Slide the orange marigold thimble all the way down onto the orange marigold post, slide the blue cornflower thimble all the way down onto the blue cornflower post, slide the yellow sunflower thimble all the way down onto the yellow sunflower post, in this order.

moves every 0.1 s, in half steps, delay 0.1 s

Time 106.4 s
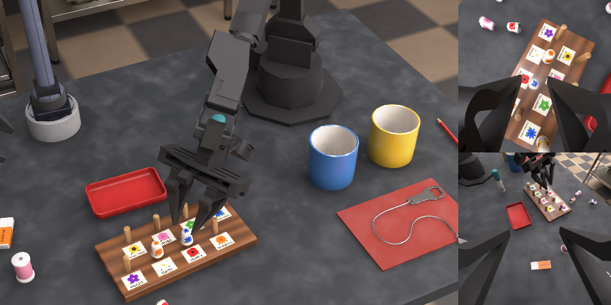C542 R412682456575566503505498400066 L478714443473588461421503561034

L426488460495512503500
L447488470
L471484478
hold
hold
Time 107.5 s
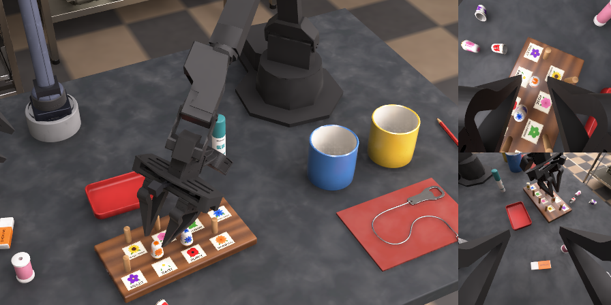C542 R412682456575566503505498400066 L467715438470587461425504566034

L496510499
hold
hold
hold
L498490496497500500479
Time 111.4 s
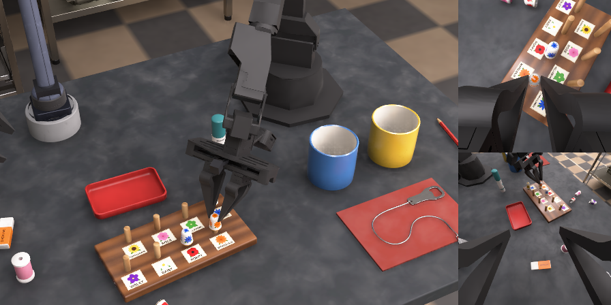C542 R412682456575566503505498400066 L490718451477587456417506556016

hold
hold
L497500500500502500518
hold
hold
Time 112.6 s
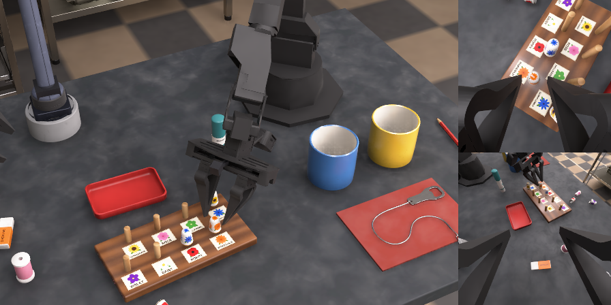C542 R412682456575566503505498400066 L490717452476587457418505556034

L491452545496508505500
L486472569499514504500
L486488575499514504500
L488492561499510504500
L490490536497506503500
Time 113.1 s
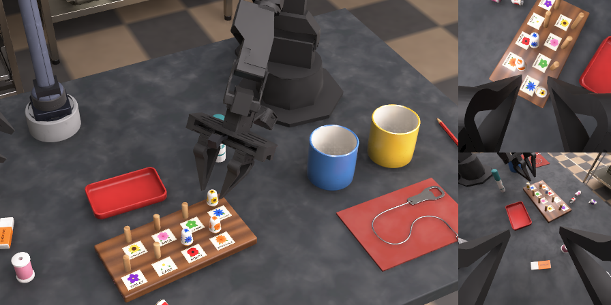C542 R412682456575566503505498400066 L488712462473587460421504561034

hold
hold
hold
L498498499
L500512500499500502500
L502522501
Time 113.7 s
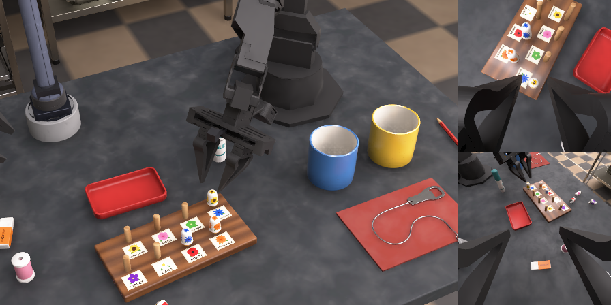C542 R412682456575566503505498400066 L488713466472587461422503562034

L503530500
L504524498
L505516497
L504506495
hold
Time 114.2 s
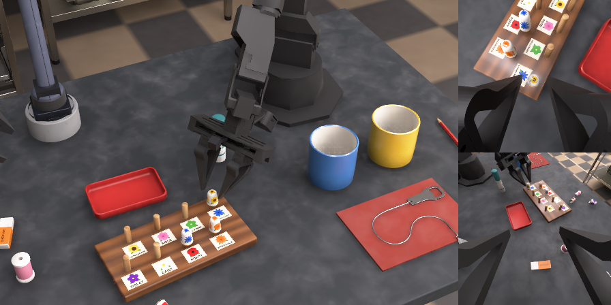C542 R412682456575566503505498400066 L488718466471587461422502563034

hold
L501496496497498500479
hold
hold
hold
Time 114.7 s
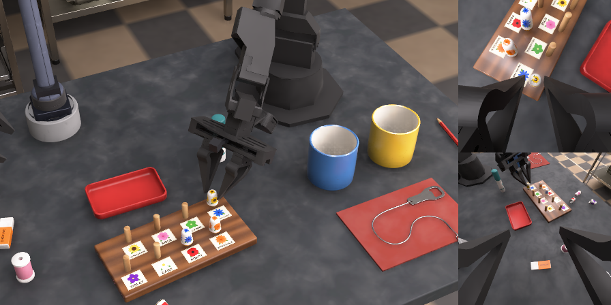C542 R412682456575566503505498400066 L489718466472587460422503562021

hold
hold
L500496497499500502494
hold
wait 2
L501476490496498502500
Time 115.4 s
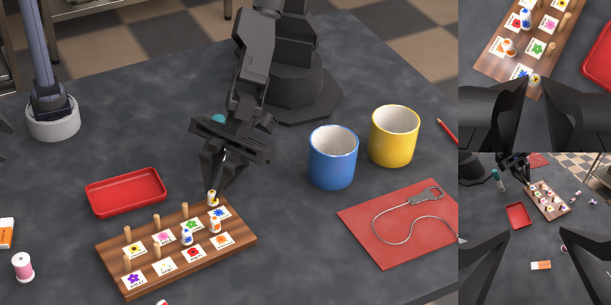C542 R412682456575566503505498400066 L488718466471587460422502562016

L499456486493498502500
L499434483
L493418478
L475428474493504502500
L455448469494508500500
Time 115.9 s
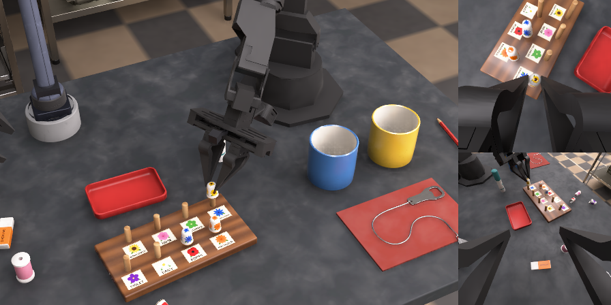C542 R412682456575566503505498400066 L488713466472587460421502561016

L433468461494514500500
L423486455494514500500
L439492461496512502500
L459490471
hold
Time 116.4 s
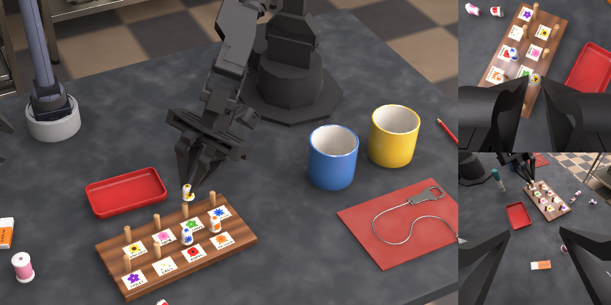C542 R412682456575566503505498400066 L478710460469587462426503567016

hold
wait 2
L497494495497500503500
L501502498499500504500
L503508500
L506514500500498506500
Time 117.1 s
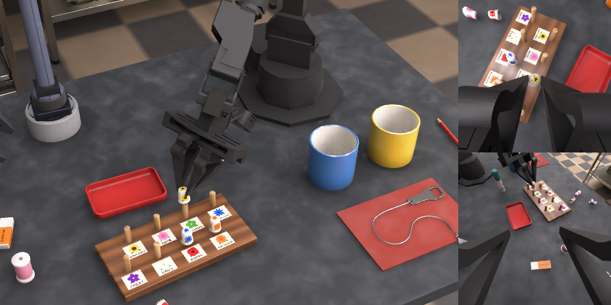C542 R412682456575566503505498400066 L477710459468587462426502568016

L504520495499498504500
L502524494
L501528496
L501530496
L501524496
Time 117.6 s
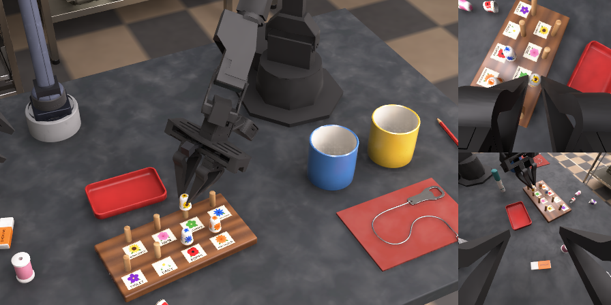C542 R412682456575566503505498400066 L477715460467587463426501568016

L501514496
hold
L501500496
L501500496499500502500
hold
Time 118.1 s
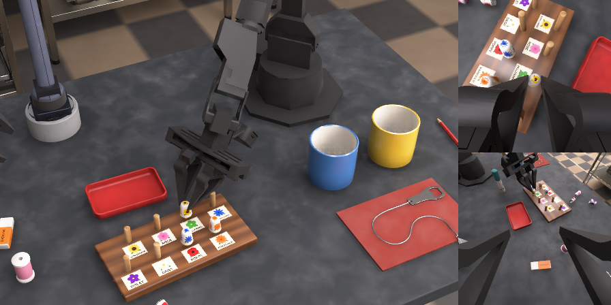C542 R412682456575566503505498400066 L477719460467586463426501567016

hold
L503500497500498500518
hold
hold
hold
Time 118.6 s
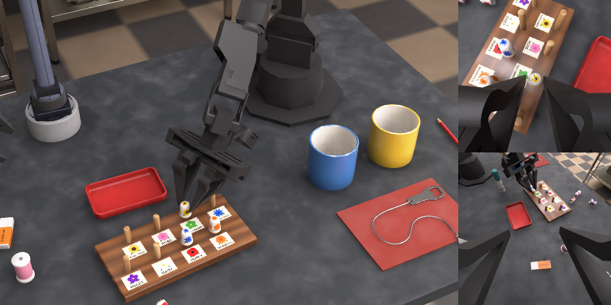C542 R412682456575566503505498400066 L477719460466586463426500568023

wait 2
L498464490495500503500
L494436482490498505500
L496418471
L496416455489494504500
L502446433493492499500
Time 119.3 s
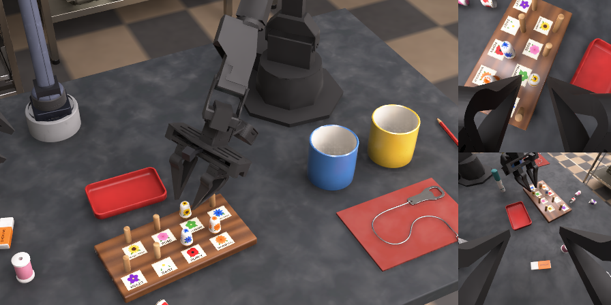C542 R412682456575566503505498400066 L477717460466587463426500567034

L506474413495488496500
L506492410497488495500
L508498423
L504492446496494499500
hold
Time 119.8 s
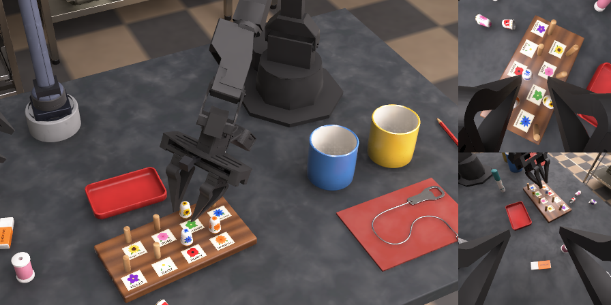C542 R412682456575566503505498400066 L478712447471587461422502563034

hold
hold
L496490489
L495498490496500502500
L495512493
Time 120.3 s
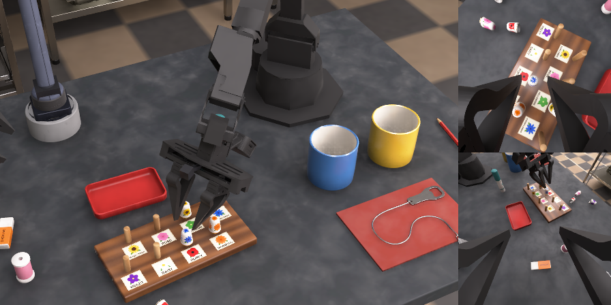C542 R412682456575566503505498400066 L478713445472587460422503562034

L494524498497502500500
L494524500
L494516500
hold
L494498498
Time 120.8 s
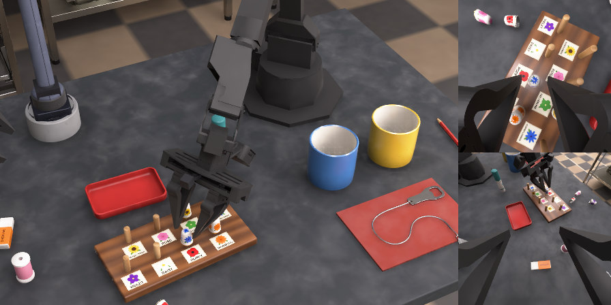C542 R412682456575566503505498400066 L478718444472587460422503562034

hold
L494494498499500502479
hold
hold
hold
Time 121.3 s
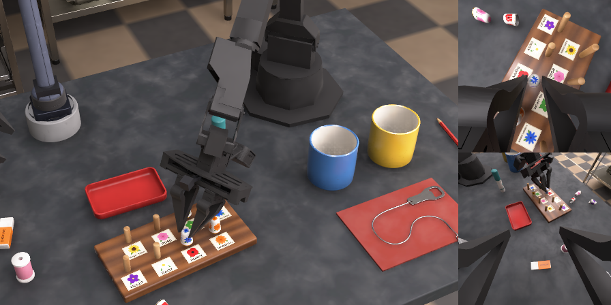C542 R412682456575566503505498400066 L478718444472587460422503562017

L494492498497500500495
hold
hold
L494468492495500503500
L492446488492500503500
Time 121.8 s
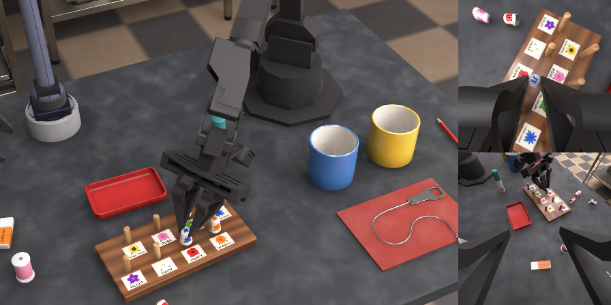C542 R412682456575566503505498400066 L478718444472587460422503562016

L493422486
L496404486
L503412497492500503500
L515434516493498502500
L529456543
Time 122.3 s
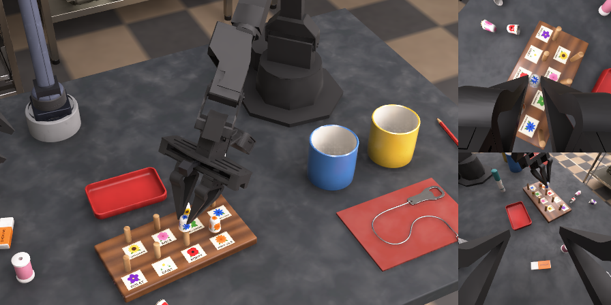C542 R412682456575566503505498400066 L478710445472587460422503562016

L544476575
L550488593496498502500
L549492594
L539492575
L527492552
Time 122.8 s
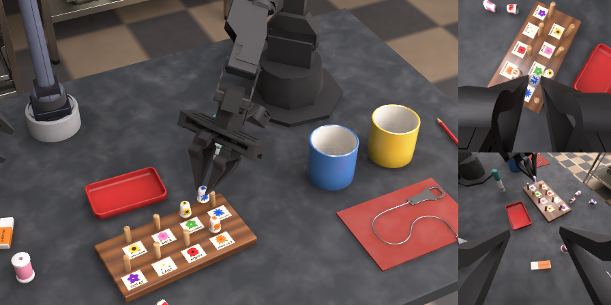C542 R412682456575566503505498400066 L485709459472587460422503562016

L515490526
hold
hold
hold
L504494495496500502500
L504502495499500502500
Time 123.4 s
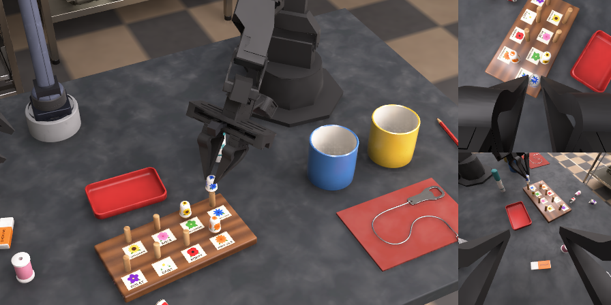C542 R412682456575566503505498400066 L488710466472587460421503562016

L504506495
L504512495
L503518497
L501524496
L501528496
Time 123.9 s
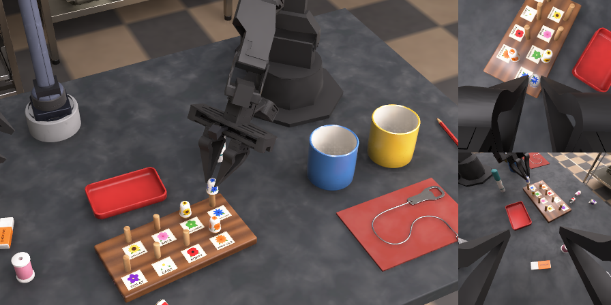C542 R412682456575566503505498400066 L489712466472587461422503562016

L500530497
L500524497
L498514496
L497506497
L497500497497500500500
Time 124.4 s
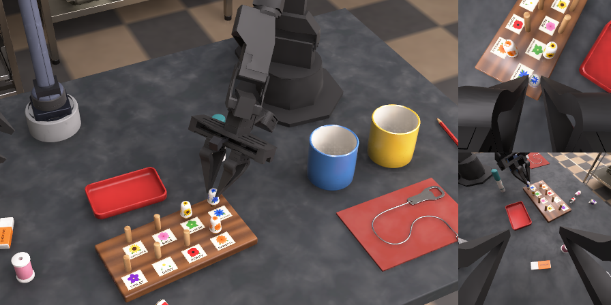C542 R412682456575566503505498400066 L489718466472587460421503562016

hold
hold
L498496499497502500518
hold
hold
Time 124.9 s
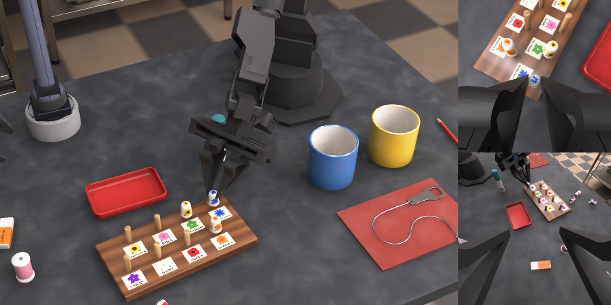C542 R412682456575566503505498400066 L489718466472587460421503562021

hold
hold
hold
L496468489496498502500
L494444482495498503500
L481434476495504503500
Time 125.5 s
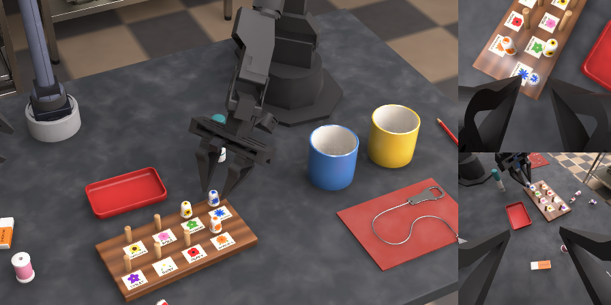C542 R412682456575566503505498400066 L489719467472588461421503562034

L462438468493514502500
L440460459493524502500
L423478455495530503500
L430490459495526503500
L449492467496516505500
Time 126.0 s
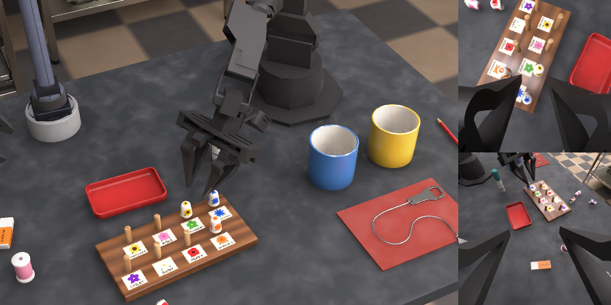C542 R412682456575566503505498400066 L481712461468587464429503571034

hold
hold
L489486488496502502500
L491484489
hold
L492486491
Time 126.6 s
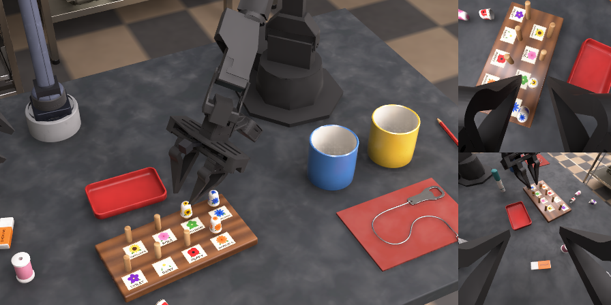C542 R412682456575566503505498400066 L477713459465587465433502574034

L495496496497500500500
L497508500
L499520502498500499500
L497528503
L496522502
L494514500499502502500
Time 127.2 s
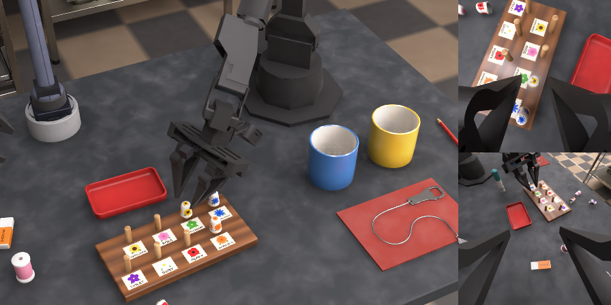C542 R412682456575566503505498400066 L477717459466587465432503574034

hold
hold
hold
L497494497499500502479
hold
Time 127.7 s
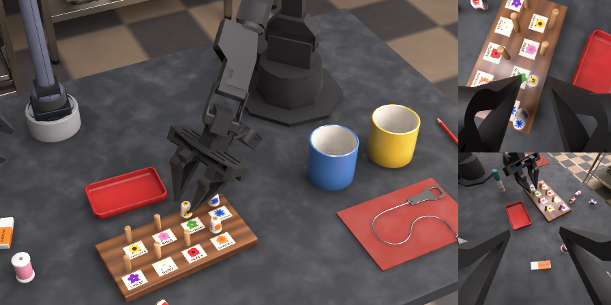C542 R412682456575566503505498400066 L477718460466587466433503574033

hold
hold
L497494497497500500494
hold
hold
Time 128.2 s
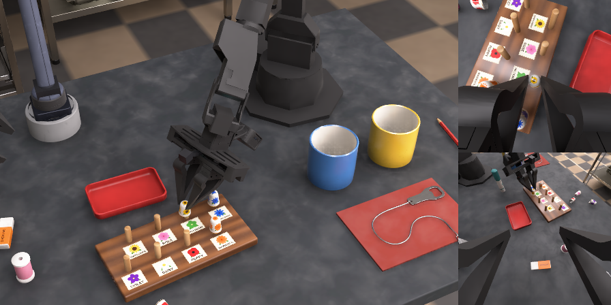C542 R412682456575566503505498400066 L477718460466587466433503574016

hold
L494474492495500503500
L490452487492500503500
L492430485
L492410485
L486420483493502502500
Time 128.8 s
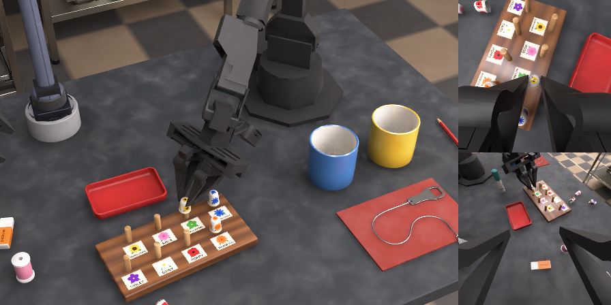C542 R412682456575566503505498400066 L477715459466587465432503574016

L474440478
L444460460
L415472446
L394486436496504502500
L389490436
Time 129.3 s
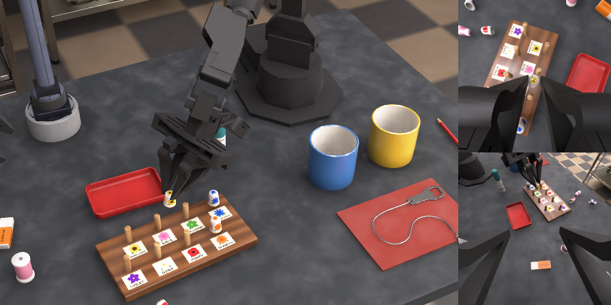C542 R412682456575566503505498400066 L470708454466587465432503573016

L405490445
L427486456
L454484468
hold
hold
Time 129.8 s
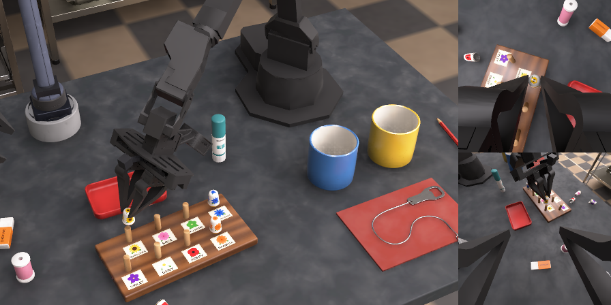C542 R412682456575566503505498400066 L456710447466588466434503575016

L489480488
hold
L489480491
L491482492
L493490496493500499500
L494498498490500497500
L494506500488500495500
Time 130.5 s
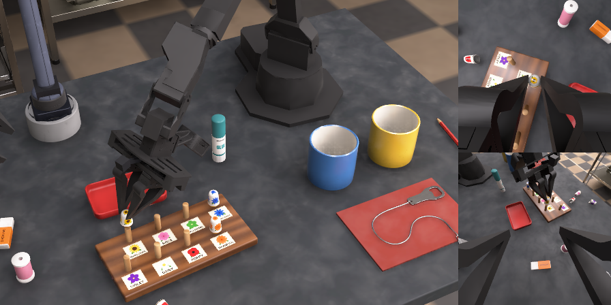C542 R412682456575566503505498400066 L455710446466588466434503575016

L494512500487502494500
L494516500
L494520498
L494524498
L496526499
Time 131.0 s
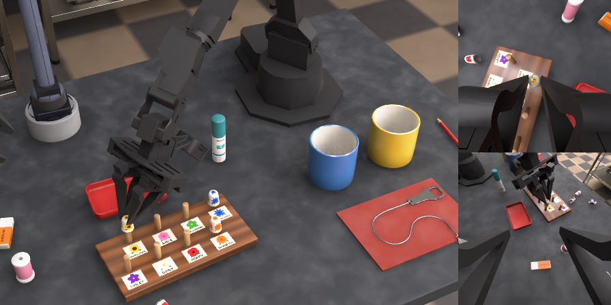C542 R412682456575566503505498400066 L455713446469587460434511574016

L496522499
L494514500
hold
L496498499
hold
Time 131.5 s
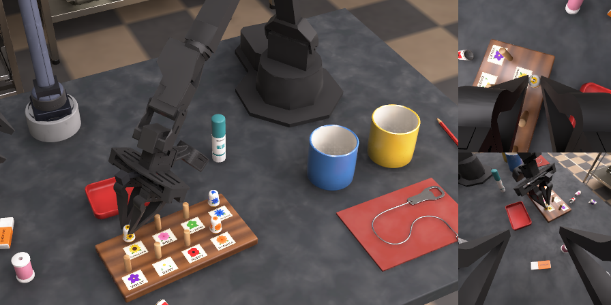C542 R412682456575566503505498400066 L455718446469586460434511574016

hold
L497498500500502500518
hold
hold
hold
hold
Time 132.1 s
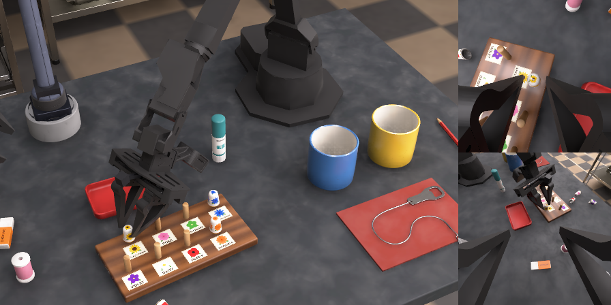C542 R412682456575566503505498400066 L455719446470587461434511574034

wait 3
L493456489493500505500
L492424482489498507500
L497402482
L509386484488496508500
L537394500494494508500
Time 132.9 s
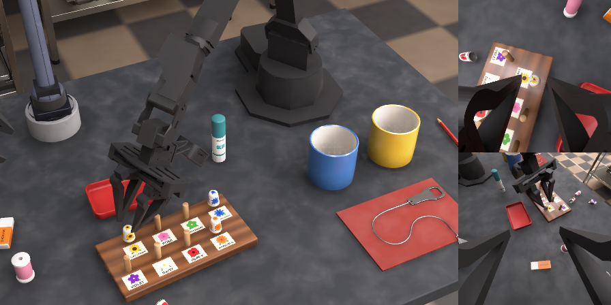C542 R412682456575566503505498400066 L455716446470587460434511574034

L565402516499492507500
L587404527503488508500
L594408535506488508500
L581418532503488508500
L560432528502492507500
